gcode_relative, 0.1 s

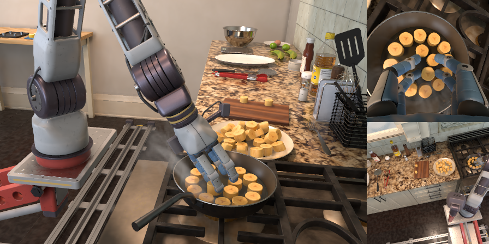R 759 -256 1011, 52 5 -86, 41 -89 19, 26, tips 18 -21 147, 18 21 147, -18 21 146, -18 -21 147. Base. Camera 742 -868 1398, -10 91 -40, 99 12 3

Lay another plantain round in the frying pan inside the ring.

G91 G1 X0.2 Y0.0 Z-2.1 A0.1 B-0.2 C0.0 S30.0
M100 (thumb) 0.0 -3.3 -0.1
M100 (index) 0.0 2.7 -0.1
M100 (middle) 0.0 2.7 0.8
M100 (ring) 0.0 -3.2 -0.6
